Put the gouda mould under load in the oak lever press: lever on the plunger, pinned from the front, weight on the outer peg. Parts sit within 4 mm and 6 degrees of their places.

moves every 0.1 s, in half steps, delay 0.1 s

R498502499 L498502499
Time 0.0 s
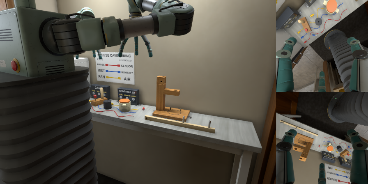C516 R498513459500600500416500554142t500418647i571541647m429541647e535480406 L426520519500600500584500446142t500582647i571459647m429459647e359474537

B501500505
B502501517
L498502499 B504502534
B507503549
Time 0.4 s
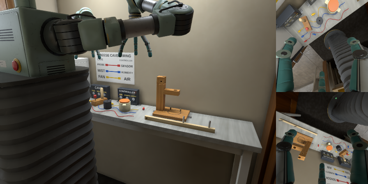C516 R497513463500600500414500551142t500418647i571541647m429541647e536481410 L423520520500600500586500448142t500582647i571459647m429459647e357474536

B509504560
B509504567
R496500498 B509504569
B509504565
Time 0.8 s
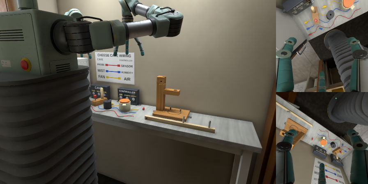C516 R485513485500600500406500535142t500418647i571541647m429541647e534481437 L403520528500600500594500465142t500582647i571459647m429459647e337474532

B508504556
L498500495 B506503544
B504502528
B501501512
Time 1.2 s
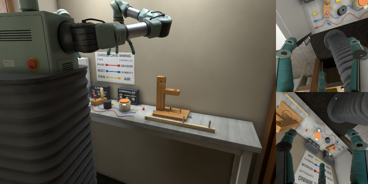C516 R473513501500600500402500520142t500418647i571541647m429541647e528480463 L385520531500600500598500480142t500582647i571459647m429459647e317474524

hold
hold
hold
hold
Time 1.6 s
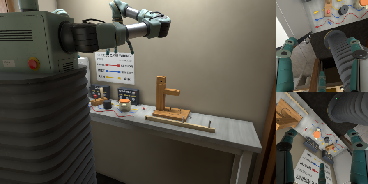C516 R472512501500600500402500519142t500418647i571541647m429541647e527480466 L384520530500600500598500481142t500582647i571459647m429459647e315474522

hold
hold
hold
hold
R502520505499490502500t500505500i496498500m504498500
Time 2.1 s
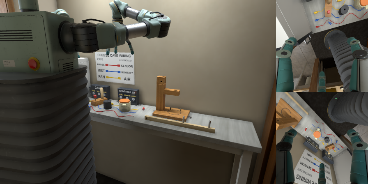C516 R472513501500600500402500519142t500418647i571541647m429541647e527480466 L384520530500600500598500481142t500582647i571459647m429459647e315474522

R503542515498480504500t500512500i490494500m510494500
R503566527497468505500i490494500m510494500
R505582532496460507500t500510499i491495499m509495499
R506590535495454509500t500506500i491495500m509495500
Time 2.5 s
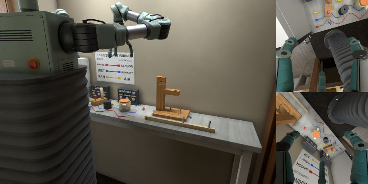C516 R473518504498600499401498510127t500428647i562536647m438536647e527484466 L384520530500600500598500480142t500582647i571459647m429459647e315474522

R507596533495452509500t500505500i490495500m510495500
R507596533498452508500t500505500i496498500m504498500
R505596532498452508500t500506500i496498500m504498500
R505596532498454508500t500501500i497498500m503498500
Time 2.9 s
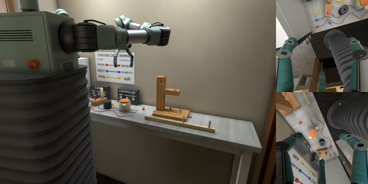C516 R474534510494600494402493483108t500436647i552530647m448530647e528492467 L384520530500600500598500481142t500582647i571459647m429459647e315474522

R503598531498454508500t500507501i484490499m516490499
R504600530498454508500t500502500i499499500m501499500
R504600530498452508500t500504500i497498500m503498500
R505600528498452508500t500500499i507504500m493504500
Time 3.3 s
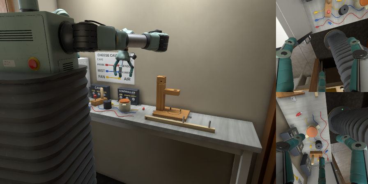C516 R475550516491599490411488456089t500442647i543525647m457525647e526500469 L384520530500600500598500481142t500582647i571459647m429459647e315474522

R505600528498452508500
R503600527499452506500
R503600527501454507500
R504594525501456507500
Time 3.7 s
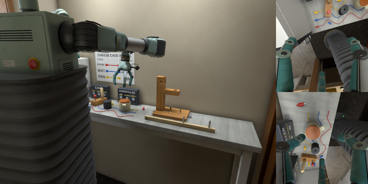C516 R476567521490598486428483433099t500442646i549528647m451528647e523507472 L384520530500600500598500481142t500582647i571459647m429459647e315474522

R504586523501460507500
R504570518500466504500
R502552513500476504500
R502530505501486503500
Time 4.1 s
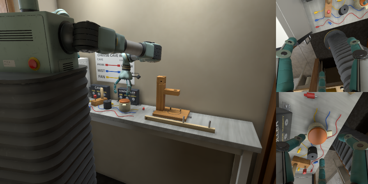C516 R477582525489598482447479418099t500442646i550529647m450529647e519514476 L384520530500600500598500481142t500582647i571459647m429459647e315474522

R500514500
hold
hold
hold
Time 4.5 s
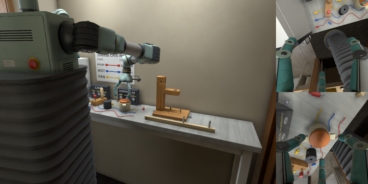C516 R477586526489598482453479414099t500442646i550529647m450529647e518515477 L384520530500600500598500480142t500582647i571459647m429459647e315474522

hold
hold
hold
R497502496
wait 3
R500522500
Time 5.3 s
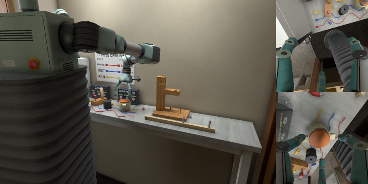C516 R477586526489598482452479415099t500442646i550529647m450529647e518516476 L384520530500600500598500481142t500582647i571459647m429459647e315474522

R500544500
R500564500
R500570500501500498500
R500566500
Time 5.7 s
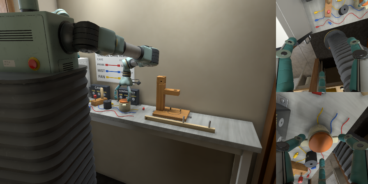C516 R477593526489598482452479415099t500442646i550529647m450529647e517519477 L384520530500600500598500481142t500582647i571459647m429459647e315474522

R498556499
R498536499
hold
hold
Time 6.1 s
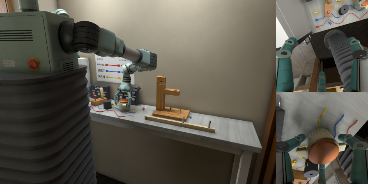C516 R477602526490598482452479415099t500442646i550529647m450529647e514524477 L384520530500600500598500481142t500582647i571459647m429459647e315474522

hold
Rt500506500i496498500m504498500
Rt500514500i490494500m510494500
Ri490494500m510494500
Rt500509500i490494500m510494500
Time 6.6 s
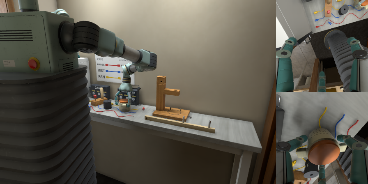C516 R477602526490598482452479415085t500451646i544526647m456526647e514524477 L384520530500600500598500481142t500582647i571459647m429459647e315474522

Rt500498500i498499500m510494500
Rt500509499i487493498m512493498
Rt500521496i474485493m525486493
Rt500531491i463479486m534481486
R501496498t500530492m534481487
R499478497
R500452496t500528492
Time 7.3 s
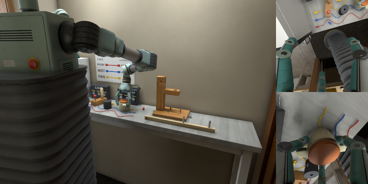C516 R477602527490598482452480414076t500454646i541523646m461523646e514524477 L384520530500600500598500481142t500582647i571459647m429459647e315474522

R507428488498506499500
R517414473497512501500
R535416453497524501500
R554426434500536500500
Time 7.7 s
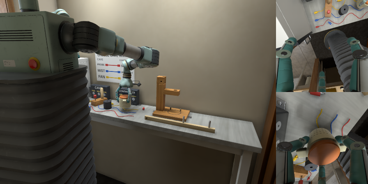C516 R478592525490598482450479416076t500454646i541523646m461523646e518519475 L384520530500600500598500481142t500582647i571459647m429459647e315474522

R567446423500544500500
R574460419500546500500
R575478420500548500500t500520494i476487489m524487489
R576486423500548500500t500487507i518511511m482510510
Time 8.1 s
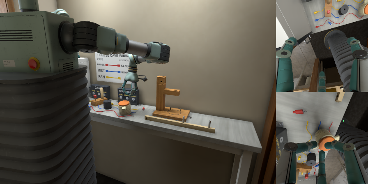C516 R488581513486598485432479430014t500480639i510506636m489506636e529513461 L384520530500600500598500481142t500582647i571459647m429459647e315474522

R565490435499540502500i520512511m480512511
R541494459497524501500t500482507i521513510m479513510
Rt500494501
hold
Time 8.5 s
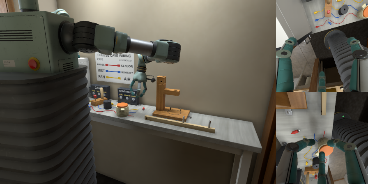C516 R500579502482598489417479448042t500469646i524514645m476514645e537511445 L384520530500600500598500481142t500582647i571459647m429459647e315474522

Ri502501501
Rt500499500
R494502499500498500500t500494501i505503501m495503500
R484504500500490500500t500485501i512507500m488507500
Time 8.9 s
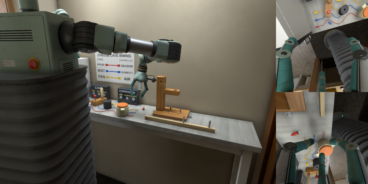C516 R500579502482598488417478449049t500468646i528516647m472516647e537511444 L384520530500600500598500481142t500582647i571459647m429459647e315474522

R470508502502480501500t500478500i519511500m481511500
R453512506502470501500t500480500i518510500m482510500
R443516508501464498500
R436516508501458498500
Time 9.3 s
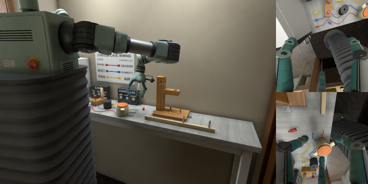C516 R496580502483598487422478441088t500447647i544526647m456525647e536512447 L384520530500600500598500480142t500582647i571459647m429459647e315474522

R435516510501456498500
R434516507500456500500
R436518508500458500500
R441518504500462500500
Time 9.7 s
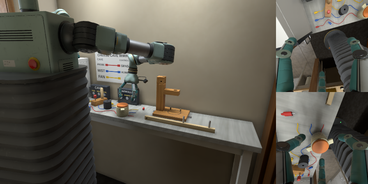C516 R486583505487598483439479423099t500442647i550528647m450528647e532514456 L384520530500600500598500481142t500582647i571459647m429459647e315474522

R448516503502468501500
R460512503502474501500
R470508502500482500500
R484504500500490500500
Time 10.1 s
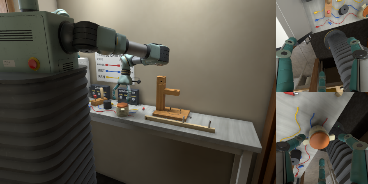C516 R477585506491598481456479413099t500442647i550528647m450529647e527516464 L384520530500600500598500480142t500582647i571459647m429459647e315474522

hold
hold
R499524497
R499546497
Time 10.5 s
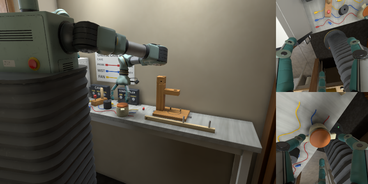C516 R475586506492598481460479411099t500442647i550528647m450529647e526516466 L384520530500600500598500480142t500582647i571459647m429459647e315474522

R497566496
R499572497
R499566497500498500500
R499556497
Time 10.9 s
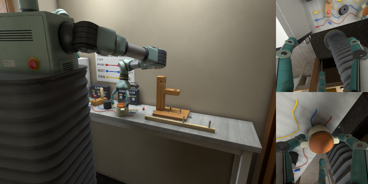C516 R475595506491598481460479411099t500442647i550528647m450528647e524521465 L384520530500600500598500481142t500582647i571459647m429459647e315474522

R499538497
hold
R499506497503500499500
hold
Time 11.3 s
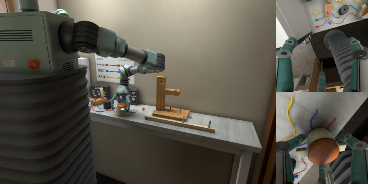C516 R475602506491598480461479411099t500442647i550528647m450528647e523525465 L384520530500600500598500481142t500582647i571459647m429459647e315474522

hold
hold
Rt500510500i494497500m507496500
Rt500513500i490495500m510495500
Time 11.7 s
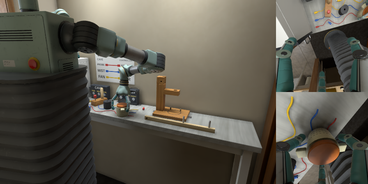C516 R475602506492598481461480410099t500442647i550528647m450528647e523525465 L384520530500600500598500481142t500582647i571459647m429459647e315474522

Ri490495500m510495500
Rt500507500i490494500m510494500
Rt500499500i500499500m503498500
Rt500510498i487492497m513492497
Rt500521495i473485492m526485492
R500502500t500530491i463479486m536480486
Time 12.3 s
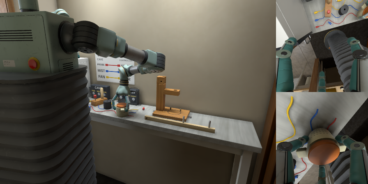C516 R475602505492598481461480410079t500453647i541524647m459523647e523525465 L384520530500600500598500481142t500582647i571459647m429459647e315474522

R500488500t500529492m535481487
R500466500i465479487
R508438498499504502500
R519418494499512502500
R543410487498522499500
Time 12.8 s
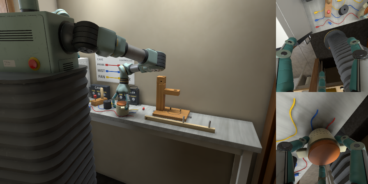C516 R475598506491598481460479410077t500454646i541524646m460523646e524523465 L384520530500600500598500481142t500582647i571459647m429459647e315474522

R565414476498534499500
R584430466500542500500
R592448461500548500500
R594462458500550500500
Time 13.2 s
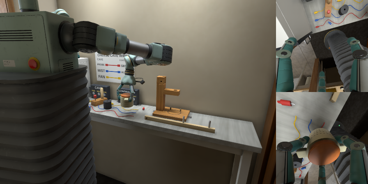C516 R485584503488598483446479419077t500454646i541524646m460523646e532514456 L384520530500600500598500481142t500582647i571459647m429459647e315474522

R594472458500550500500
R594478458500548500500
R592482457500548500500
R590484456498548499500
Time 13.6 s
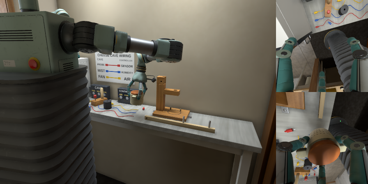C516 R501578496484598487424479438077t500454646i541524646m460523646e539509440 L384520530500600500598500481142t500582647i571459647m429459647e315474522

R589486458498550499500
R587488457500550500500
R587488457500550500500
R587488458501548498500
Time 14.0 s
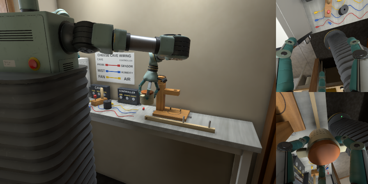C516 R516576489480598492410479463076t500454646i541524646m460523646e541505426 L384520530500600500598500481142t500582647i571459647m429459647e315474522

R586490460499548497500
R584492459499548497500
R583494461500548500500
R582494463500550500500
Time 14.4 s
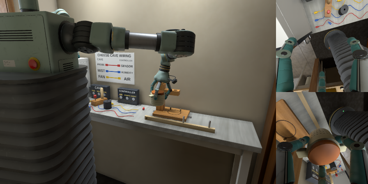C516 R531574482479598498403479490076t500454646i541524646m460523646e542501415 L384520530500600500598500481142t500582647i571459647m429459647e315474522

R581496464500550500500
R579498468501548498500
R578502470501548498500
R575504475501548498500
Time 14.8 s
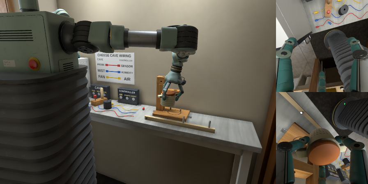C516 R546574476479598504404479519076t500454646i541524646m460523646e542498408 L384520530500600500598500480142t500582647i571459647m429459647e315474522

R572508480501550498500
R568514492500550500500
R564522503500550500500
R556534519501548498500
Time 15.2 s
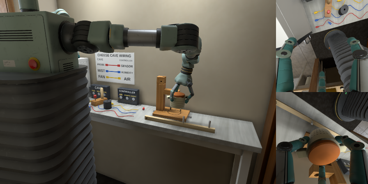C516 R559576473482598510413479546076t500454646i541524646m461523646e542497406 L384520530500600500598500481142t500582647i571459647m429459647e315474522

R548546533501548498500
R537556545501548498500
R528564554500544500500
R517562553498538499500
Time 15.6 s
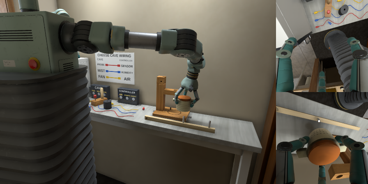C516 R568583478485598515430479568076t500454646i541524646m461523646e542502413 L384520530500600500598500481142t500582647i571459647m429459647e315474522

R507554545498530499500e493532558
R502536530501520498500
R500516516501510498500
hold
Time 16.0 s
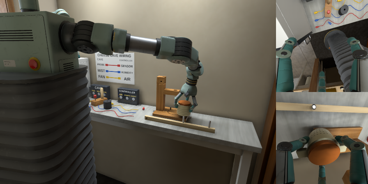C516 R571593486488598517445479581076t500454646i541524646m461523646e541508422 L384520530500600500598500481142t500582647i571459647m429459647e315474522

hold
hold
R496498498
hold
hold
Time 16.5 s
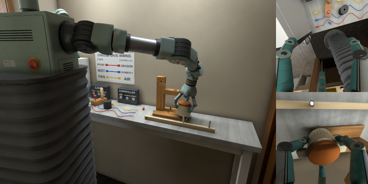C516 R571594487489598517446480582076t500454646i541524646m461523646e541509423 L384520530500600500598500481142t500582647i571459647m429459647e315474522

hold
R495496497
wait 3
R496506503
R494514506
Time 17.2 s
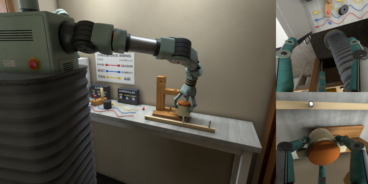C516 R571594487489598517446480581076t500454646i541524646m461523646e541509423 L384520530500600500598500481142t500582647i571459647m429459647e315474522

R491518509500502500500
R492518507
R494510503499502497500
hold
